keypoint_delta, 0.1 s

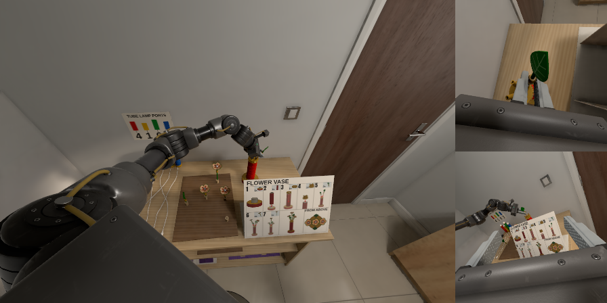R 602 357 64, -43 7 90, 86 33 38, 110. L 176 538 597, 56 77 30, 5 33 -94, 12. Base. Head 33 41. Camera 809, 0 66 75, 100 0 0

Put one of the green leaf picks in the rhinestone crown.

R500500500 L498507502498497510500504489 B500500500 E499500
